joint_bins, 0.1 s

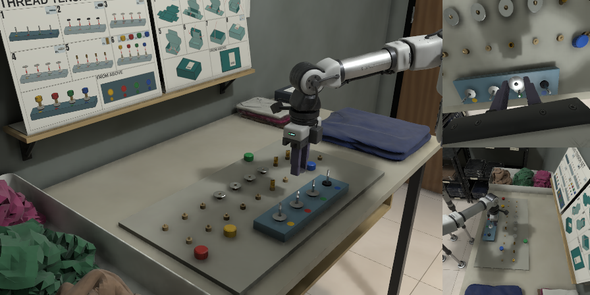R joints 65 99 -95 131 -87 80 -130, 607 -2 101, 1 0 -100, 26 -97 0, 31. Torso joints 649. Base. Camera -42 793 597, 70 -59 -40, -64 -77 0

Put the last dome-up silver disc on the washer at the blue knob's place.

141 129 128 132 128 127 126 60 128 128 128 128
